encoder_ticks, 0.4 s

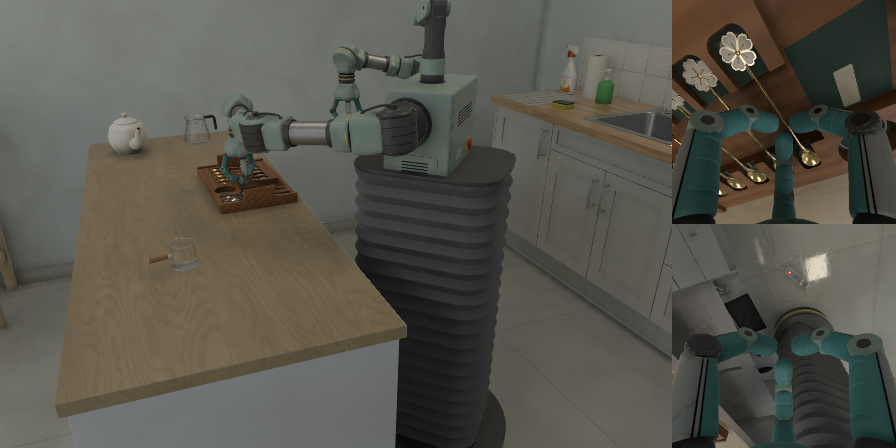R joints 92 67 -79 103 -133 129 -10, 450 -408 1084, -1 0 -100, -100 0 1, 17, tips 0 -16 133, 14 8 133, -15 8 132. L joints 84 8 -82 59 -139 114 152, 616 45 988, 2 3 -100, -76 65 0, 12, tips 0 14 132, 12 -7 133, -12 -7 133. Torso joints 425. Base. Camera -385 1449 1598, 39 -82 -41, -91 -42 -1
3096,2811,1150,3219,539,3514,1932,17,0,-16,133,14,8,133,-15,8,132,3004,2134,1119,2714,466,3349,3773,12,0,14,132,12,-7,133,-12,-7,133,425,0,0,2048

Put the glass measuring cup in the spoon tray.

3095,2812,1150,3220,539,3513,1933,17,0,-16,133,14,8,133,-14,8,133,3023,2134,1117,2716,473,3366,3766,13,0,14,132,12,-7,133,-12,-7,133,425,0,0,2048
